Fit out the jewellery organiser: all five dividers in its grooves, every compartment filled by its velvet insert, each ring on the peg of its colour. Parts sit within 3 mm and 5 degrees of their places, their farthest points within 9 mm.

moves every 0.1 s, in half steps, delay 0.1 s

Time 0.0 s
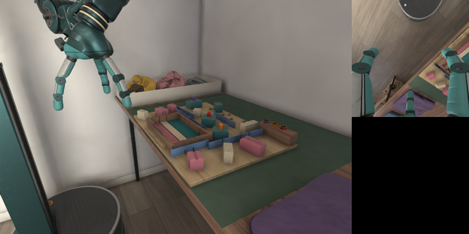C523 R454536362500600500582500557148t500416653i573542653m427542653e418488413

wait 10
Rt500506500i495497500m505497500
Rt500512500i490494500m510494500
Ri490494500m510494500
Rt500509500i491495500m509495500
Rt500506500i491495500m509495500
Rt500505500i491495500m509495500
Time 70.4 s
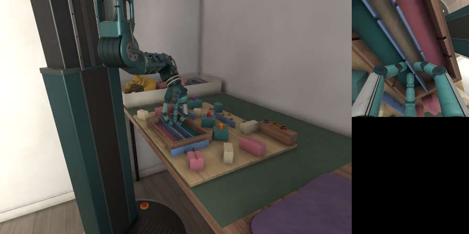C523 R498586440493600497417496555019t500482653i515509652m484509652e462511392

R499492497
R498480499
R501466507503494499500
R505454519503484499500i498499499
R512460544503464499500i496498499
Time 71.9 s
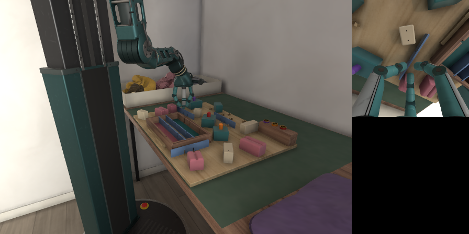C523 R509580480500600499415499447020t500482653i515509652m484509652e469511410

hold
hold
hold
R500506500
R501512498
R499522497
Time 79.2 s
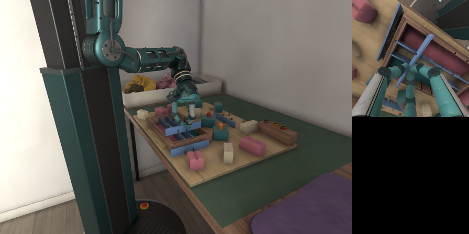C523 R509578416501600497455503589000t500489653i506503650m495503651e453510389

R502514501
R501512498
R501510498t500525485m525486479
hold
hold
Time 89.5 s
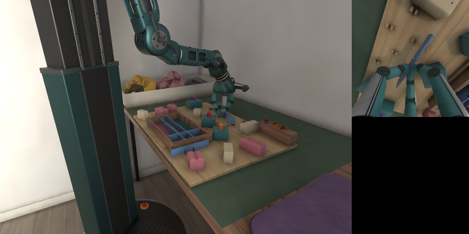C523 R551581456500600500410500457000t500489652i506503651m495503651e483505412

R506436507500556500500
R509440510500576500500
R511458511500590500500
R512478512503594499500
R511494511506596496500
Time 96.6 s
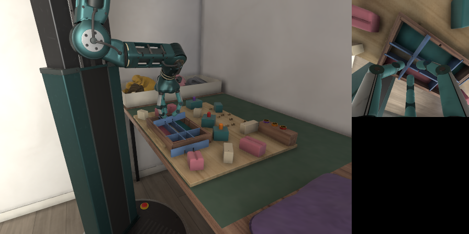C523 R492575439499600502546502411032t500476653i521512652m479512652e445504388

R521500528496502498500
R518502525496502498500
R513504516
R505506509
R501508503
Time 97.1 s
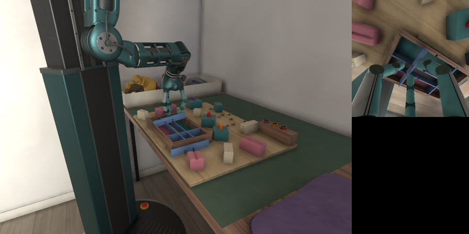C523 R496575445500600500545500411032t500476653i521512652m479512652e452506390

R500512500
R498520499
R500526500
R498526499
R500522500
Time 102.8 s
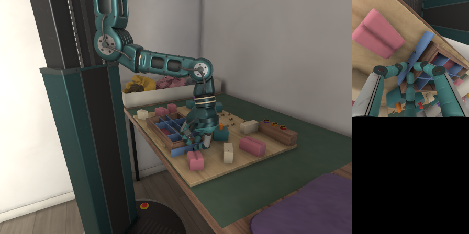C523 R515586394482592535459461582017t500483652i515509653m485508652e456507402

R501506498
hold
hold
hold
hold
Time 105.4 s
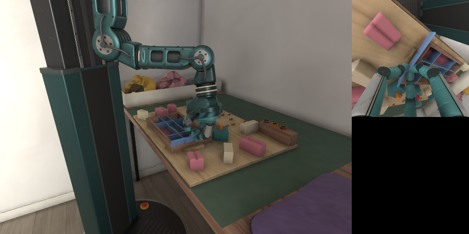C523 R516577394482592535459461582000t500489652i506503651m494503651e455507402

hold
Ri475485480
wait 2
R498494506498500499500
R493488517494500498500i476484480
R484490543487500495500i476484480
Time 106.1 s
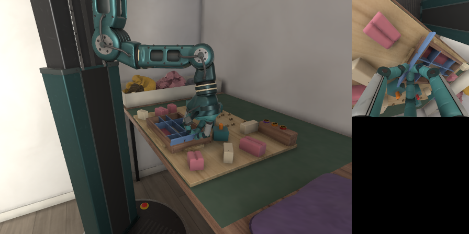C523 R515576394483593534459462583000t500489652i506503651m494503651e455507402

R476496568482500492500i476484480
R469500578480500490500i476484480
R470500581479500489500i476484480
R470500581479500489500i476484480
R471500583479498489500i476484481
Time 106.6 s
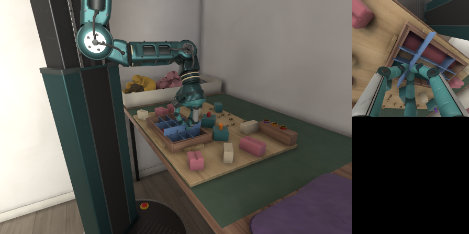C523 R509576410490598518456479587000t500489652i506503651m494503651e446505394

R471500583478498491500i476484481
R471502583480500491500t499525485i476484481
R472504577482500492500t499525485i476484480
R480506552487500495500t499525485i476484480
R488506528494500500500t499525485i476484480
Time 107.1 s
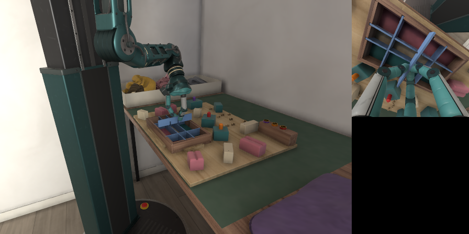C523 R502576432501600497454504589000t500489652i505503651m494503651e460507392

R496504509t499525485i476484480
Rt499525485i476484480
R500500500t499525484i477483480
Rt499525484i477483480
Rt499525484i477483480
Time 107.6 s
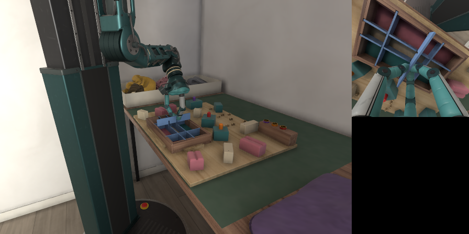C523 R501577434501600495455505589000t500489652i506503651m494503651e463507395

Rt499525484i477483480
Rt499525484i477483480
Rt499525484i477483480
Rt499525484i477483480
R500502500t499525484i477483480
R500506500t499525484i477483480
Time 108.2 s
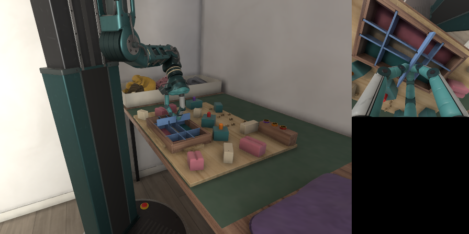C523 R501577434500600495454505589000t500489652i506503651m494503651e463507395

R502506501503500499500t499525484i477483480
R502506501t499525485i477483481
R500506500t499525485i477483481
R500508500t499525484i477483480
R500512500t499525484i477483480
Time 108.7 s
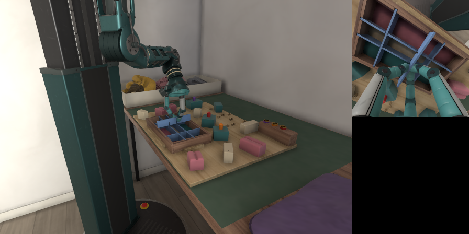C523 R501578434501600496454504589000t500489652i506503651m494503651e462507395

R500516500t499525484i477483480
R500514500t499525485i478483481
R500510500t499525484i478482481
Rt499525484i478482481
R500504500t499525484i478482481
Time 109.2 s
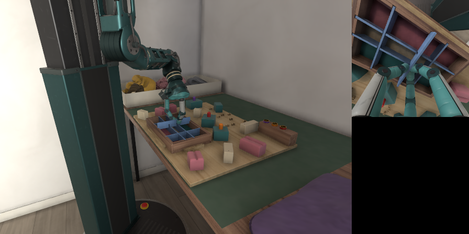C523 R501581434501600496454504589000t500489652i505503651m494503651e463507396

Rt499525484i478482481
Rt499525484i478482481
Rt499525484i478482481
Rt499525484i478482481
Rt499518490i484487488m519489486
Rt500505498i495496497m506497497
R500502500t500499500i501500500m499500500
Rt500499500m499501500
Rt500499499i501501499m499501499
Rt500498499i502501499m498501499
Rt500494500i507504500m493504500
Rt500487500i514508500m486508500
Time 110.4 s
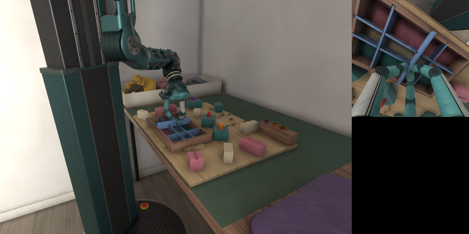C523 R501581434501600496454504589006t500486652i508505651m492505651e463508396

Rt500485500i517510501m486508501
Rt500486500i516509501m492505501
Rt500491500i505503501
Rt500500501i499499501
Rt500506500
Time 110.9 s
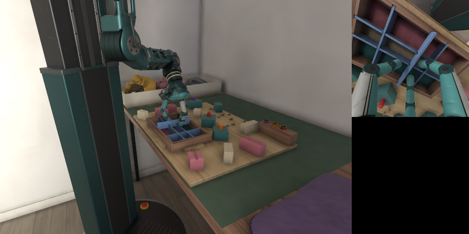C523 R501581434501600496454504589040t500468652i525514652m479512652e463508396

Rt500507500i497498500
Rt500507500
hold
R500500500t500503500
R500496500t500502500
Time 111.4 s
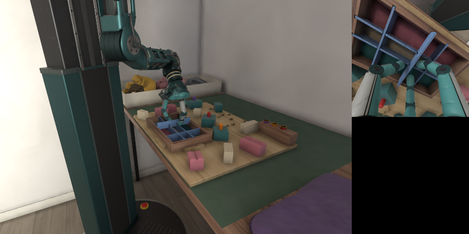C523 R501581434501600496454504589032t500476653i521512652m479512652e463507396

R500490500
R500480500t500499500
R499476497t500498500
R496478494
R494484489502500501500
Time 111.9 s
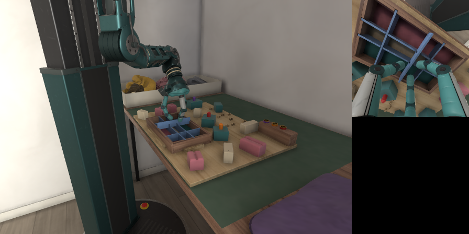C523 R501577434501600496454504589032t500476652i521512652m479512652e462507394

R488494477504500502500
R483500469506502502500
R485502474
R492504484504500500500
R496508494
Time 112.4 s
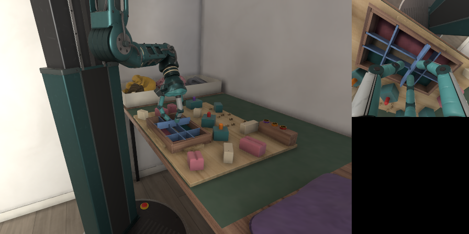C523 R497576428500600500455500589033t500476652i521512652m479512652e458507388

R498510499
R500514500
R502518501
R501522498i500500501
R501522498
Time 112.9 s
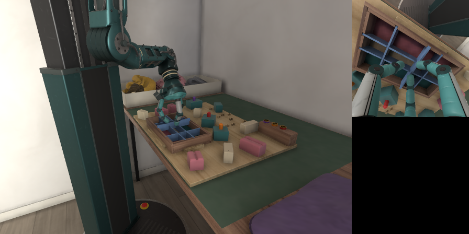C523 R497579428500600501455499589031t500476652i521512652m480512651e458506387

R501518498m498501502
R501514498
Rm499500501
Ri501501501
hold
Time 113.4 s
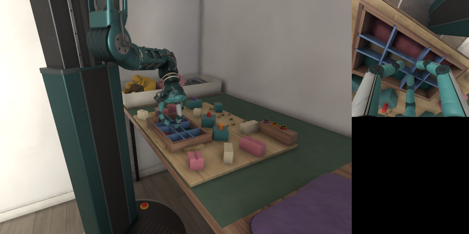C523 R497581428500600501455499589031t500476652i520512652m479512652e458506387

hold
R499502502500508500500t500497500i505503501m496502501
R498494504504516502500t500494500i507504501m493504501
R494486508509524499500t500495500i508505501m492504500
R489480511513532499500i504502500m496502500
R481484514518540499500i500500499m500500499
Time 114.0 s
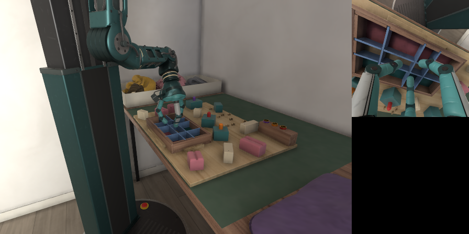C523 R496579429500600506467495594044t500471653i527516653m473515653e457506387

R477490519522546500500
R473492523523554501500
R469494526523558503500
R465498531520562509500
R464498535519566512500
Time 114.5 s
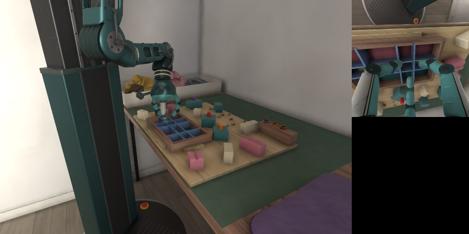C523 R489577435507597524514476596044t500470652i526515652m474515652e455505383

R462498538513570514500
R461500542509572519500
R462500545506574522500
R461502546503576523500
R460502548499576523500
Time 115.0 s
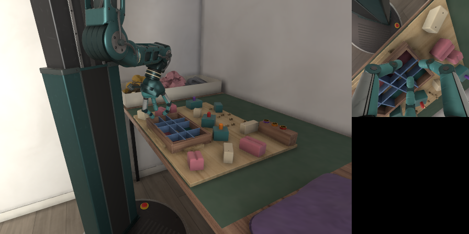C523 R479576446510596527573475564044t500470652i526515652m474515652e457506384

R460502548496576524500
R462500549495576522500
R463502547493576521500
R463502547492572518500
R466502544489568515500
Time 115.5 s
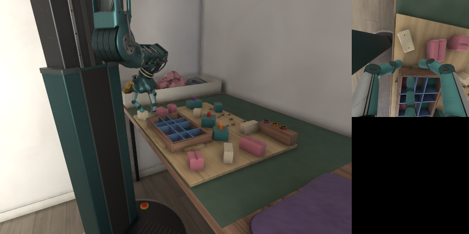C523 R468577459506599516600494501044t500470652i526515652m474515652e461507388

R470502541490564513500
R471502538489560511500
R473500532490552509500
R478500527491544507500
R485502520493532506500
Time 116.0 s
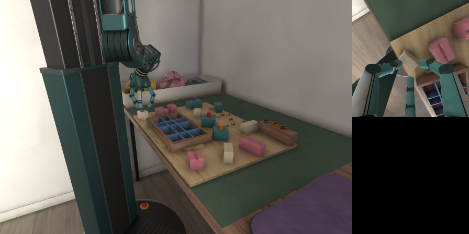C523 R460577468501600503586500450044t500470652i526515652m474515652e464507393

R490502513497522503500
R495500507497512501500
hold
hold
hold
hold
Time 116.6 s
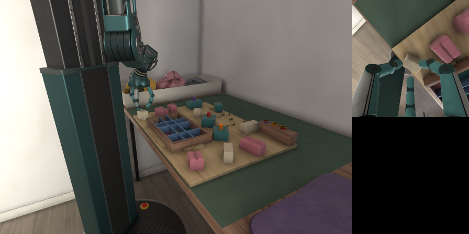C523 R458577471500600500578500438044t500470652i526515652m474515652e465508395

R498504499
R499510497
R501520498
R500528500
R500524500
R500514500
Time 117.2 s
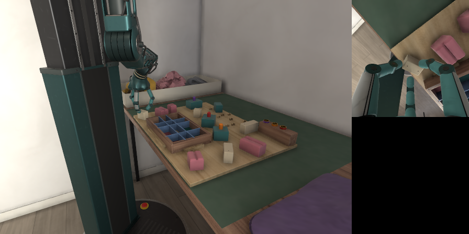C523 R458581470500600500578500438044t500470652i526515652m474515652e465508396

R500506500
hold
hold
Rt500503500i498499500m502499500
Rt500505500i493496500m507496500
Rt500505500i492495500m508495500
